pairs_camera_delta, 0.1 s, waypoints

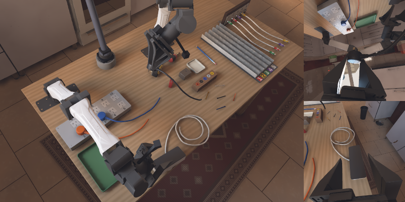R 46 197 873, 68 3 73, 56 62 -55, 75. L 3 -131 857, -71 68 18, 34 56 -75, 36. Camera 1761, 6 -54 -84

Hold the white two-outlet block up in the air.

R: position x=-2 y=+17 z=+24 rotation rx=-0.3 ry=-1.6 rz=+0.5 | L: position x=+0 y=+1 z=+0 rotation rx=+0.2 ry=-0.4 rz=-0.5 grip=-10
